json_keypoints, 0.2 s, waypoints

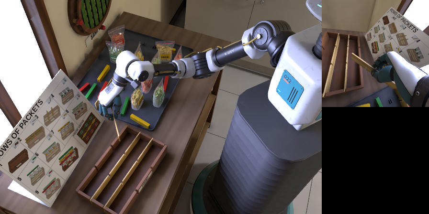R 538 -348 944, 0 27 -96, 100 1 0, 0, tips 18 44 123, 22 59 124, 4 55 120, -10 40 67, -22 39 60. Base. Camera 721 389 2044, -27 -51 -82, -89 46 0
{"arm": {"points": [538.0, -379.9, 1059.6, 528.3, -347.7, 943.9, 548.3, -347.6, 944.0], "thumb": [17.5, 43.8, 122.6], "index": [22.3, 58.5, 123.6], "middle": [4.5, 55.2, 120.4], "ring": [-9.7, 40.5, 66.5], "little": [-21.6, 38.9, 59.9]}, "base": [0.0, 0.0, 0.000]}

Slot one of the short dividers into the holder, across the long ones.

{"arm": {"points": [563.3, -335.2, 1057.8, 548.7, -305.6, 942.0, 568.3, -301.8, 942.2], "thumb": [17.5, 62.8, 113.2], "index": [21.3, 50.3, 120.9], "middle": [4.8, 47.8, 116.4], "ring": [-9.7, 40.5, 66.6], "little": [-20.6, 39.1, 59.1]}}
